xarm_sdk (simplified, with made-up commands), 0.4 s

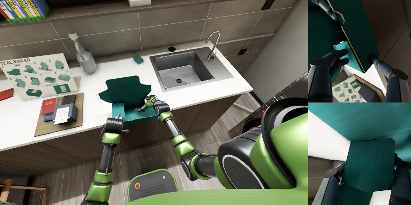R 632 -54 943, 46 65 -60, -88 44 -19, 54, tips 0 -15 147, 12 55 147, -12 56 146. L 503 116 975, 72 -9 -68, -55 52 -65, 55, tips 0 37 146, 12 -37 147, -12 -33 146. Base. Camera 97 -19 1743, 53 -14 -83, -26 -97 0
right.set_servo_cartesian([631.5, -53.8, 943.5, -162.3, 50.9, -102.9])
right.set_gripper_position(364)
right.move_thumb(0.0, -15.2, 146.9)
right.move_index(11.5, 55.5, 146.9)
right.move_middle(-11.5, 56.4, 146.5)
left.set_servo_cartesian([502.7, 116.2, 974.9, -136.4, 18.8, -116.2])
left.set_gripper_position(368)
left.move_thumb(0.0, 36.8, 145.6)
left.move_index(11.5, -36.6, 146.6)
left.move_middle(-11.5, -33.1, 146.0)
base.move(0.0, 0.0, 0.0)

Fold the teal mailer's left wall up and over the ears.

right.set_servo_cartesian([628.5, -54.2, 930.1, -159.7, 49.0, -100.6])
right.set_gripper_position(265)
right.move_thumb(0.0, -10.6, 145.6)
right.move_index(11.5, 52.5, 148.3)
right.move_middle(-11.5, 56.7, 146.4)
left.set_servo_cartesian([518.5, 126.8, 961.7, -145.4, 30.6, -137.2])
left.set_gripper_position(287)
left.move_thumb(0.0, 36.2, 145.8)
left.move_index(11.5, -34.0, 146.4)
left.move_middle(-11.5, -32.8, 146.0)
base.move(-0.1, 0.0, 0.0)
